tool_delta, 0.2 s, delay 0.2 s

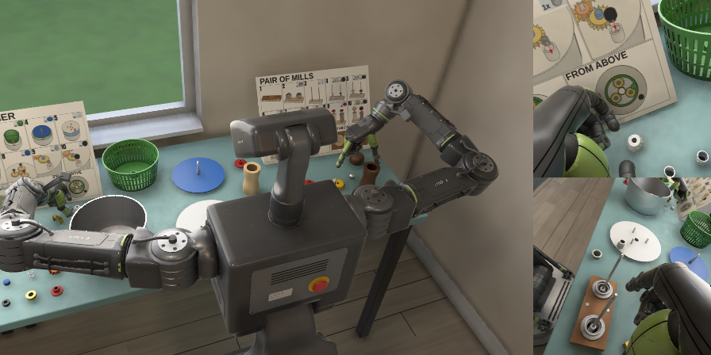R 316 861 1026, 5 97 -25, -98 1 -18, 72, tips 15 -12 123, 16 106 124, 6 44 74, -10 40 66, -21 39 59. L -518 1047 981, 35 93 12, 35 -1 -94, 21, tips 17 -22 106, 17 -72 108, 6 -44 74, -10 -40 66, -21 -39 60. Base. Camera 1079, 4 67 74, 100 -6 0

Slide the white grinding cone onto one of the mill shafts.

R500500500500500500501t500500500i499500500m500500500r500500499l500500500 L505492517500500500501t500500500i500500500m500500499r500500499l500500500 B500500500
